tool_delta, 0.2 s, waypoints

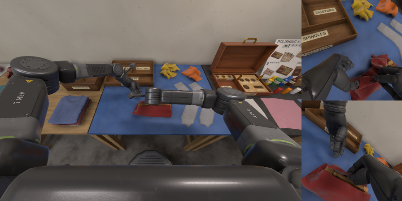R -5 535 382, 0 100 5, 1 -5 100, 0, tips 14 39 125, 22 51 126, 3 49 126, -12 46 122, -28 49 109. L -80 546 436, 47 67 -58, -15 -59 -80, 45, tips 15 -17 124, 21 -76 125, 4 -77 125, -13 -77 121, -27 -79 109. Base. Head 0 54. Camera 624, 0 82 58, 100 0 0

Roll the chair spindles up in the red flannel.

R500500500t502520492i498488495m502493497r500501500l500501500 L508508523496498507501t500500500i500500500m500500500r500500500l500500500 B500500500
